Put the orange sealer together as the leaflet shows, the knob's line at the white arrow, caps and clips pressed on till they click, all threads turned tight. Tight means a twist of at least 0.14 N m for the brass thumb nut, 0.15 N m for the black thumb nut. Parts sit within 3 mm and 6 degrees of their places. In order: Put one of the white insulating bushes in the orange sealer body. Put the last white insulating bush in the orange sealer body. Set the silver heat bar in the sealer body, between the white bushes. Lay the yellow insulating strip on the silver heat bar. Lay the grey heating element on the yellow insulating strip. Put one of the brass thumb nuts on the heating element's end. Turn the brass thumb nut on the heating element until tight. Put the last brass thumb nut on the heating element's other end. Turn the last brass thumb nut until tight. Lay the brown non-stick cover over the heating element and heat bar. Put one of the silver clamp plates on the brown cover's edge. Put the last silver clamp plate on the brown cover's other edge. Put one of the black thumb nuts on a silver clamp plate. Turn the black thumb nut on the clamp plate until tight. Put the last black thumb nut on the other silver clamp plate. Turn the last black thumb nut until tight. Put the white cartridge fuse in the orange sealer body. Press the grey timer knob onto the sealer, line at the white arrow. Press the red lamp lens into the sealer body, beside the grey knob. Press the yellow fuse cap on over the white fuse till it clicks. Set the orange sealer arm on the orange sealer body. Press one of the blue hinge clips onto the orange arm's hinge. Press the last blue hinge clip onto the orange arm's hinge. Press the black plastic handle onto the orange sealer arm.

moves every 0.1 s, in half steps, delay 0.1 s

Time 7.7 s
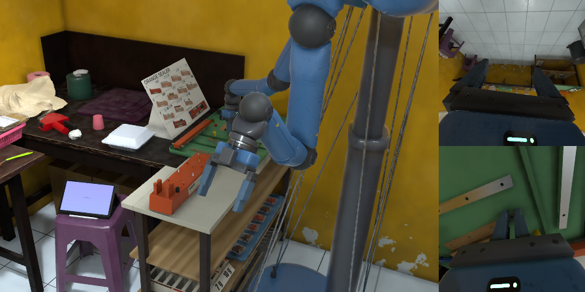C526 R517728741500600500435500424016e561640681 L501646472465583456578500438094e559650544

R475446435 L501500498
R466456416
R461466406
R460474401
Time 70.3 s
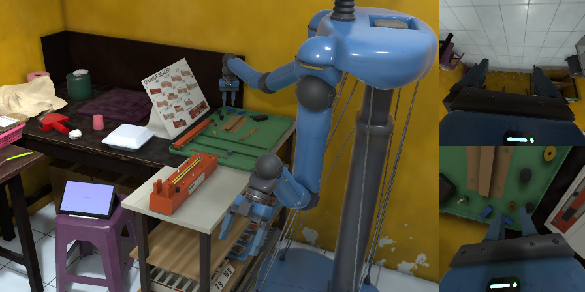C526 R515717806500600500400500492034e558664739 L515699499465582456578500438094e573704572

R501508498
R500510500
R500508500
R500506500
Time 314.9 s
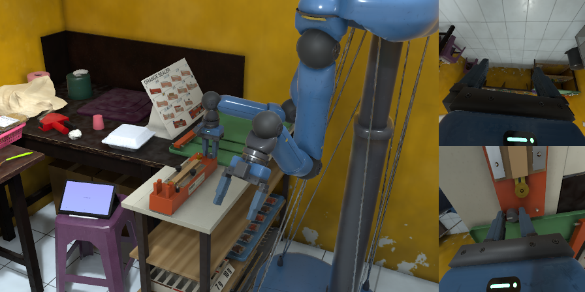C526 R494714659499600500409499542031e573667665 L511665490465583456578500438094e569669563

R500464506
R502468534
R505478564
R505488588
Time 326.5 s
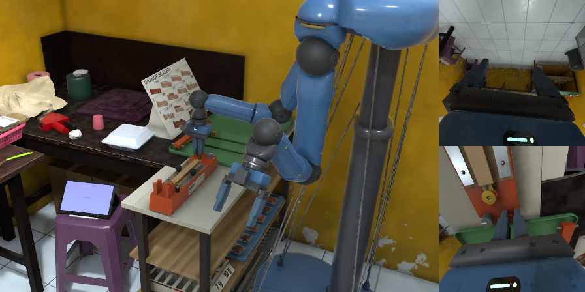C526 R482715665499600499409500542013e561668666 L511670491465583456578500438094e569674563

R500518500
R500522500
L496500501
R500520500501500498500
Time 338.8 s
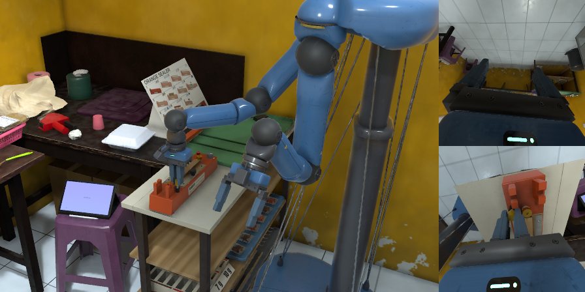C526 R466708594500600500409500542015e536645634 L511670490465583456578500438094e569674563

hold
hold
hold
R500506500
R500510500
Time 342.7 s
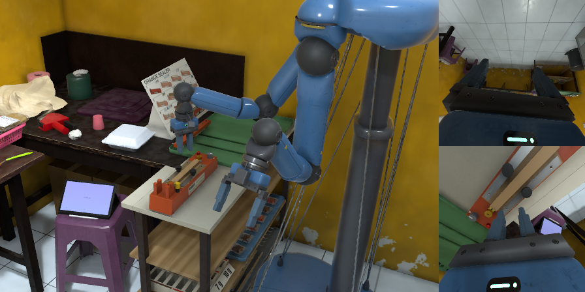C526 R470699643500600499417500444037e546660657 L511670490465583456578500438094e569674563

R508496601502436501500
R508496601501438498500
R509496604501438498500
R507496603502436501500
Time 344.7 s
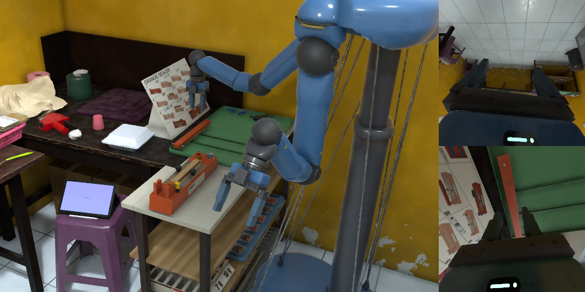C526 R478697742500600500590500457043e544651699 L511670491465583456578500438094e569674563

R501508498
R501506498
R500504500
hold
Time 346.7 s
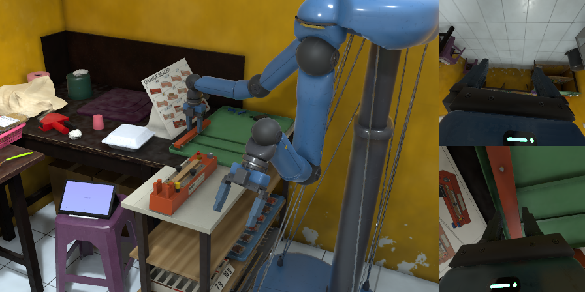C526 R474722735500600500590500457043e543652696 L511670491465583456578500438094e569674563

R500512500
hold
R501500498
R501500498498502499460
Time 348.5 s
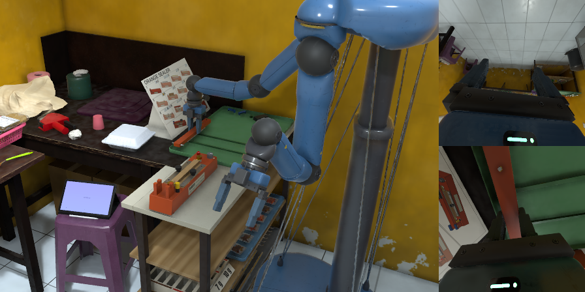C526 R474722734500600500590500457031e543652695 L510670491465583456578500438094e569674563

R500450422
R499454403
R499462397
R498470394
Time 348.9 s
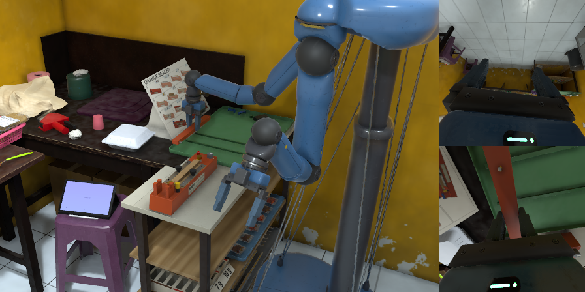C526 R474712717500600500590501457031e547658687 L511670491465583456578500438094e569674563

R498474394
R498474394
R499474392
R499476392
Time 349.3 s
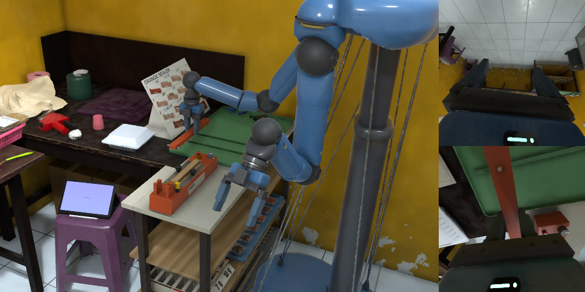C526 R474706693500600500590500457031e550662677 L510670491465582456578500438094e569674563

R499478392500498500500
R499480391
R499480392
R499480392
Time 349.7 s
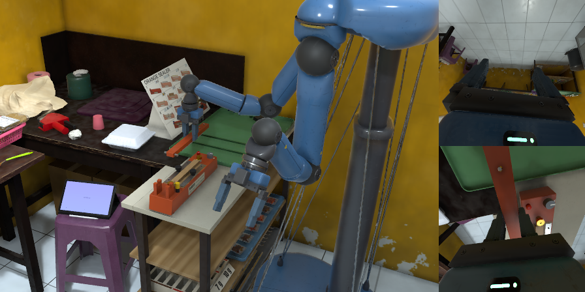C526 R473702669500600501590500457031e551663668 L511670491465583456578500438094e569674563

R499482392
R498484394
R497484396
R498486407
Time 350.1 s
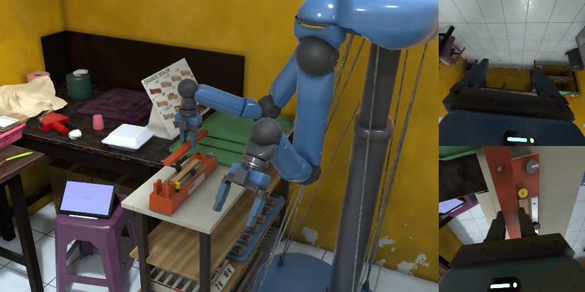C526 R473698646500600501590500457031e549662659 L511670491465583456578500438094e569674563

R500492422498498499500
R499496443
R501502465
R501506484
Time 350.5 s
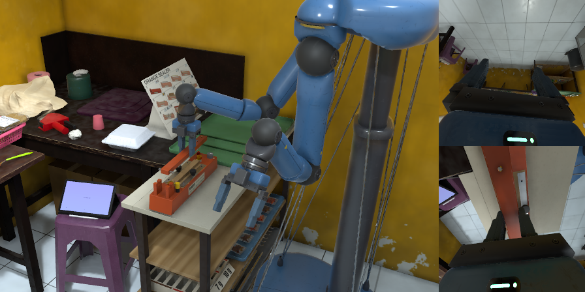C526 R473697630500600501591500458031e547659652 L510670490465583456578500438094e569674563

R501508496
R500508500
R500506500
R500504500
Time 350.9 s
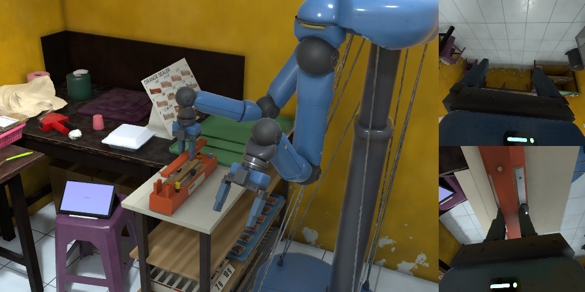C526 R473700629500600500591500458031e547659652 L511670491465583456578500438094e569674563

R500502500
R502500501
R502500501
hold
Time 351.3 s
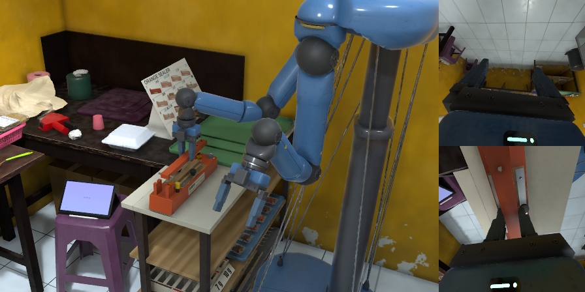C526 R473700629500600500591500458031e547659652 L510670490465583456578500438094e569674563

hold
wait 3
R495500488499500502500
R490504478499502502500
R490506478
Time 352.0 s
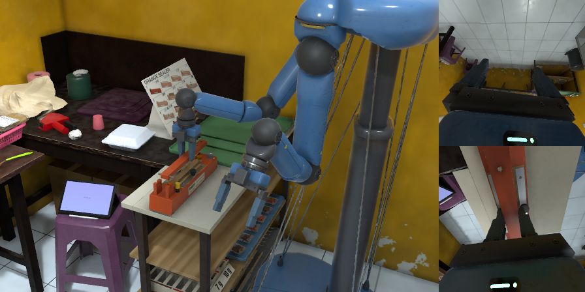C526 R472701628500600500591500458031e547659651 L511670491465583456578500438094e569674563

R494506486
R497506495
R500508500
R502508501
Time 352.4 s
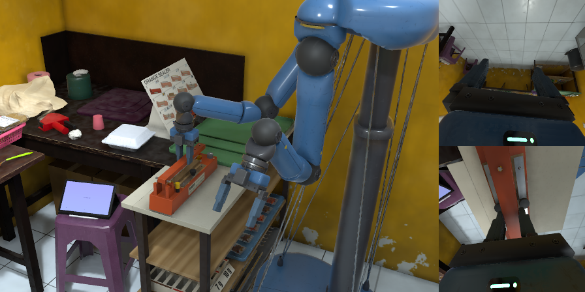C526 R471703625500600500590500457031e546658650 L510670490465583456578500438094e569674563

R502508501
R500510500
R500512500
R500512500
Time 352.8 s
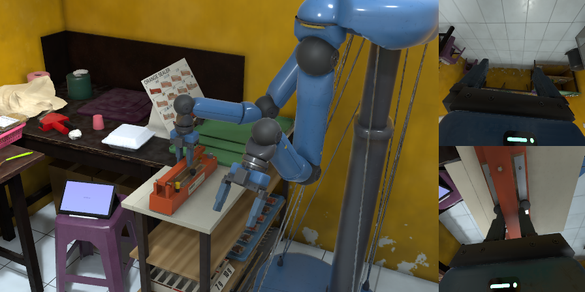C526 R471705625500600500590500457031e546658650 L511670491465583456578500438094e569674563

R500510500
R502506501
hold
hold
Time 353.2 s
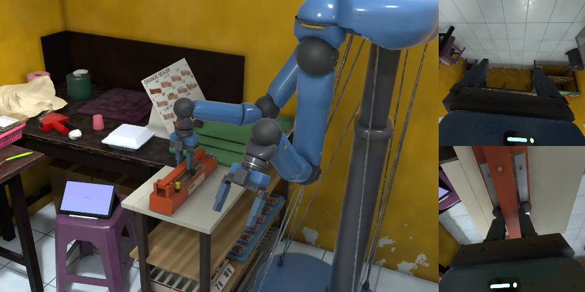C526 R471708625500600500590500457031e547659650 L510670491465583456578500438094e569674563

R500498500500500500510
R500498500500500500506
hold
hold
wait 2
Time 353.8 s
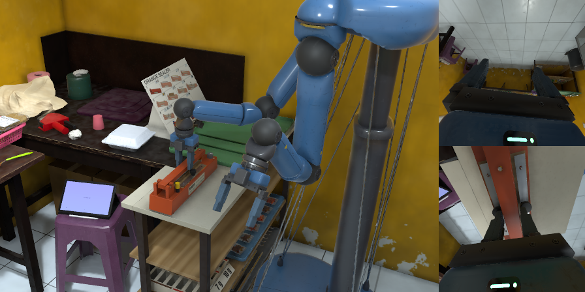C526 R471708625500600500590500457037e546659650 L511670491465583456578500438094e569674563

hold
hold
R500480500
R499458504
R491452520
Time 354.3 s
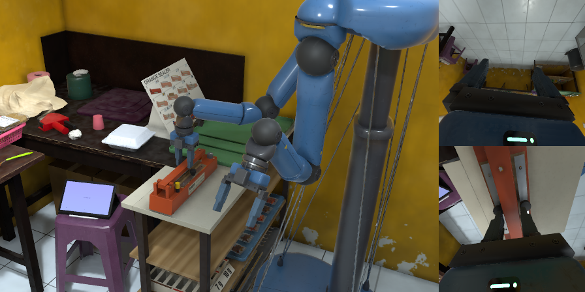C526 R471705625500600500590500457037e546658650 L511670491465583456578500438094e569674563

R483456541
R472464567
R465472590
R466478600
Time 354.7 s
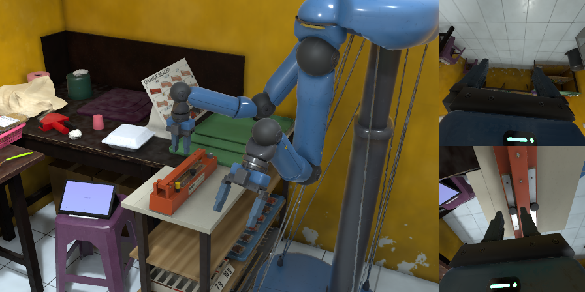C526 R466696636499600500590500457037e543657653 L511670490465583456578500438094e569674563

R472482600
R478484602
R482486603500500500486
R486488603
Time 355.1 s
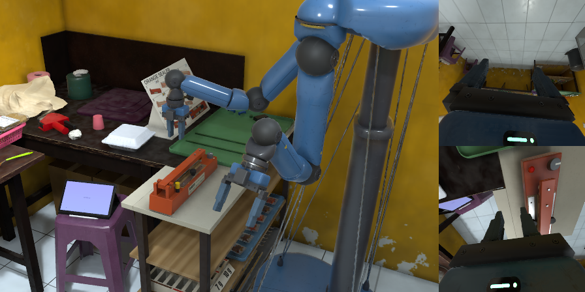C526 R460692659500600500590500457037e538654662 L511670491465583456578500438094e569674563

R492488604
R497490606502502501500
R499490607502506501500
R506490607503512499500
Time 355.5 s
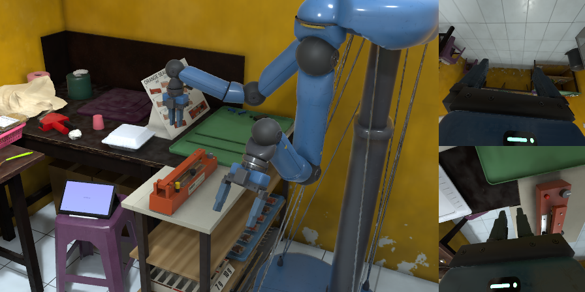C526 R459690683500600500590500456023e536652672 L511670491465583456578500438094e569674563

R511490604503518499500
R515492604503524499500
R519492605503528499500
R525492605503534497500
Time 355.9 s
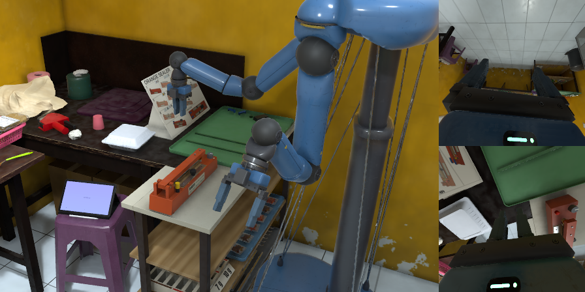C526 R461688706501600501582500443023e535650683 L511670490465583456578500438094e569674563

R530492604505538497500
R533492601505542497500
R535492600505546497500
R542492599507550498500
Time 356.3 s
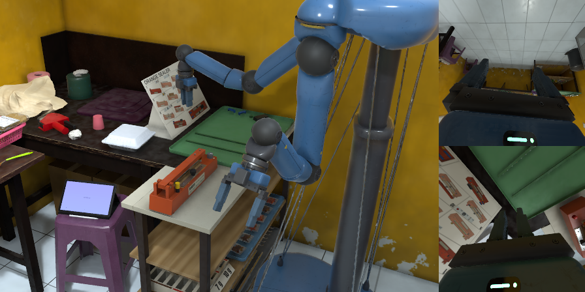C526 R468686729503600503561500421023e536647693 L511670491465583456578500438094e569674563

R547492597509554499500
R550492594509560497500
R552492592509564497500
R555492591511568499500
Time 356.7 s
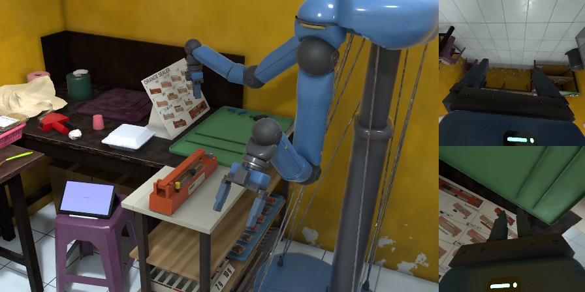C526 R479685751507600507521505402023e539645702 L511670491465583456578500438094e569674563

R558494588513570500500
R558494582515572500500
R560494576515574500500
R558494569515572500500
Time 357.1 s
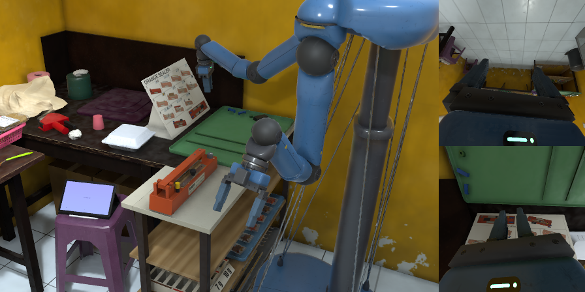C526 R491684770512599511467514407023e543643711 L511670491465583456578500438094e569674563

R555492564516572501500
R553494557518572504500
R553494552520574504500
R549494549520572504500
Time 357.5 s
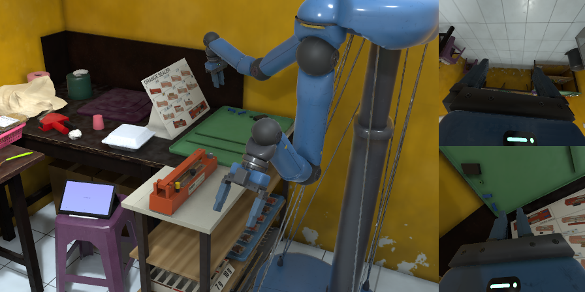C526 R504683783517597514422523441023e547641717 L511670491465583456578500438094e569674563

R548496547520572504500
R547496542522572505500
R544496539523570507500
R543496537523570507500
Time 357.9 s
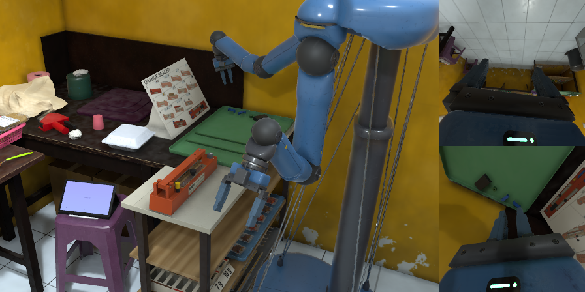C526 R515682794523596518403524495023e550640721 L511670491465583456578500438094e569674563

R543498535523570507500
R542496532524570510500
R537498529524568510500
R532498525523560507500
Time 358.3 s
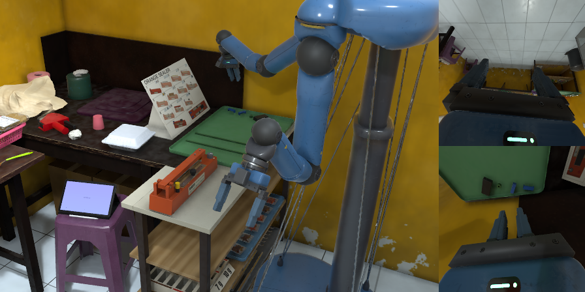C526 R524681801528594521415514550023e553640724 L511670491465583456578500438094e569674563

R525500521521550507500
R519502514515536507500
R512502508509522505500
R507502504506512502500
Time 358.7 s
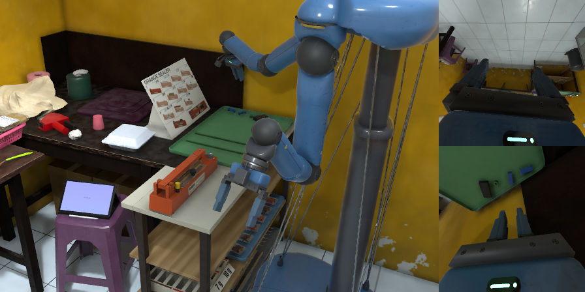C526 R529682805531592524436502577023e555640726 L511670491465583456578500438094e569674563

R502500501
hold
hold
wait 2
R500502500 L500502500
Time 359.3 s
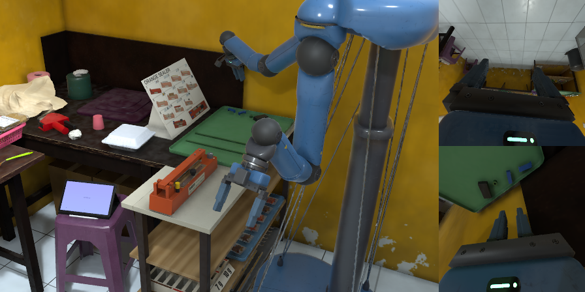C526 R530682805531592524439500579023e555640726 L511670491465583456578500438094e569674563

R500512500e500512500 L500512500e500512500
R500526500e500528500 L500526500e498528499
R500538500e500538500 L500538500e500538500
R500546500e500540500 L500546500e504540506
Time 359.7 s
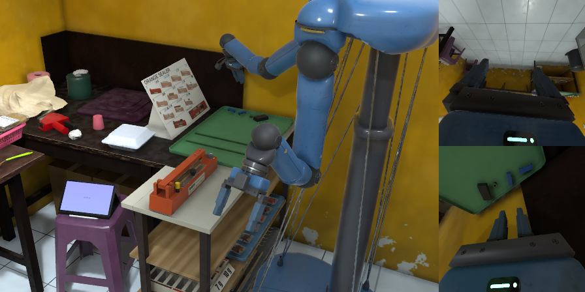C526 R530686805531592524439500579023e555643726 L511674491465583456578500438094e569677563

R500548500e500540500 L500550500e506540508
R500544500e500540500 L502542501e503540503
R500538500e500540500 L502538501e500540500
R500538500e500540500 L501538498e499540497
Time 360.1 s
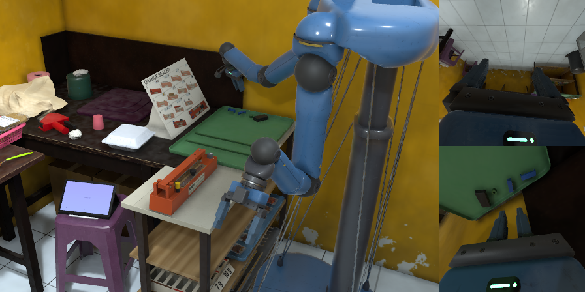C526 R529696806531592524439500579023e555652725 L511684491465583456578500438094e570686564

R500538500e500540500 L499538497e499540497
R501538498e500540500 L500538500e499540497
R500540500e500540500 L500540500e500540500
R500540500e500540500 L500540500e500540500
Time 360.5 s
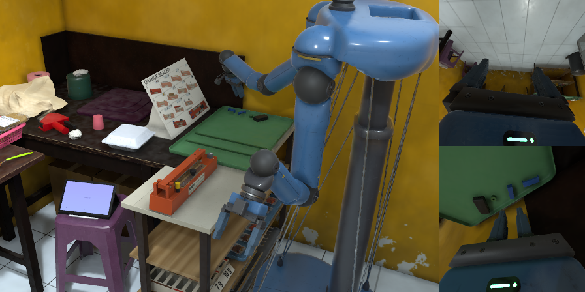C526 R529705805531592524439500579023e555661725 L511693491465583456578500438094e570695564

R500536500e500540500 L500538500e498540499
R500538500e500540500 L500538500e500540500
R500536500e500538500 L500536500e499540497
R500526500e499538502 L500526500e492540491
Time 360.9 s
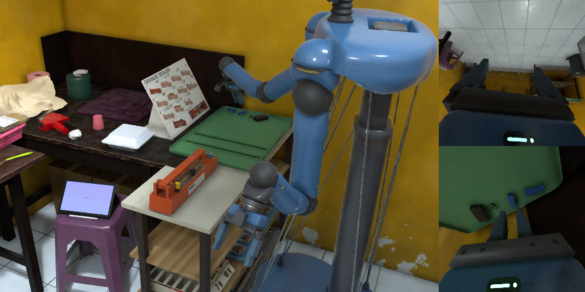C526 R529714805531592524439500579023e555670725 L511702490465583456578500438094e570704564

R500512500e499522502 L500512500e494524492
hold
hold
hold
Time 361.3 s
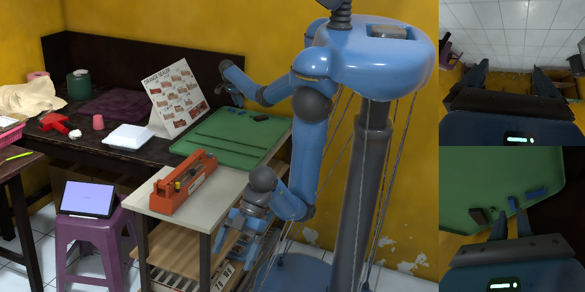C526 R529716806531592524439500579023e555675726 L510704491465582456578500438094e569709563

hold
R500506500
R500510500
R502512501
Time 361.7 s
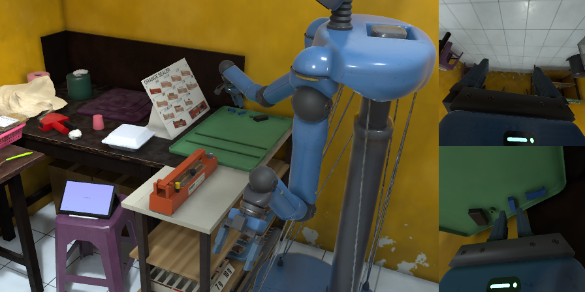C526 R529717806531592524439500579023e555675726 L511705491465583456578500438094e569709563

R502510501
R500506500
R500504500499498502500
hold
